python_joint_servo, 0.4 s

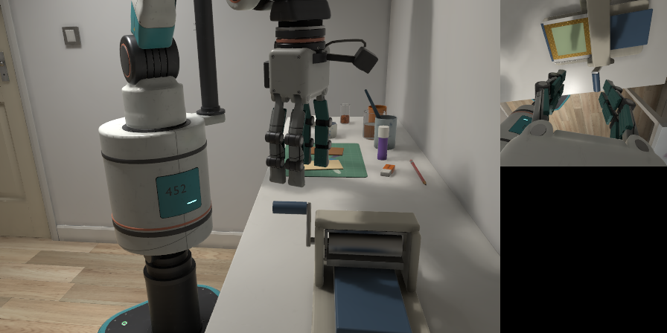R joints 5 34 122 0 91 -29, 684 -59 172, -2 1 -100, 40 -92 -2, 74. Torso joints 78. Camera 1110 -440 361, -78 54 -32, 58 81 -4
arm.servo_j([0.094, 0.594, 2.133, 0.009, 1.585, -0.504])
arm.gripper.move(0.074)
torso.move(0.078)

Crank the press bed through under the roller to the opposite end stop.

arm.servo_j([0.143, 0.656, 2.199, 0.004, 1.573, -0.922])
